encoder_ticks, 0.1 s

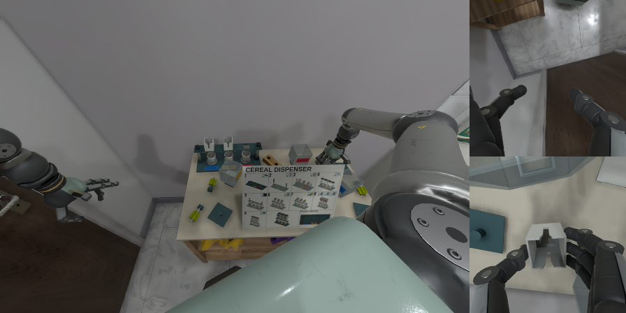R joints 85 72 -122 52 -58 21 -5, 408 -719 83, 0 1 -100, 15 99 1, 45, tips 0 -32 145, 23 30 146, 0 30 146, -23 30 146. L joints 107 48 -119 94 -74 10 92, 554 331 225, 0 0 -100, -74 68 0, 60, tips 0 40 145, 23 -103 129, 0 -38 147, -23 -102 129. Torso joints 783. Base. Head -25 48. Camera 127 -35 757, 60 -28 -75, -42 -91 0
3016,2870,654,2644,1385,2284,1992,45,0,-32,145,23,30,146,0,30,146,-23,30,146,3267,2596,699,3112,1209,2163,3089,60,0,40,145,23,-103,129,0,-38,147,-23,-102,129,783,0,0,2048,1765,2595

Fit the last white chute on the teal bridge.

3100,2904,667,2681,1297,2239,1961,30,0,-19,141,23,22,145,0,22,145,-23,22,145,3267,2597,699,3112,1209,2163,3089,61,0,40,145,23,-102,130,0,-39,147,-23,-102,129,783,0,0,2048,1767,2595
